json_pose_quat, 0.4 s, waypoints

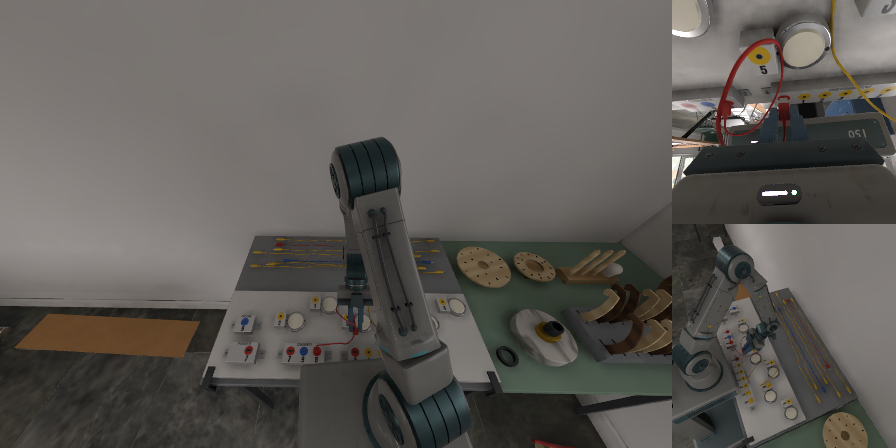R 272 66 95, -67 6 -74, -8 -100 0, 16. Base. Camera 6 144 785, 72 -5 -69, -7 -100 0
{"arm": {"position": [0.272, 0.066, 0.095], "rotation": [0.016, -0.933, 0.039, 0.357], "gripper": 0.016}, "base": [0.000, 0.000, 0.000]}

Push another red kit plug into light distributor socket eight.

{"arm": {"position": [0.240, 0.069, 0.086], "gripper": 0.000}}
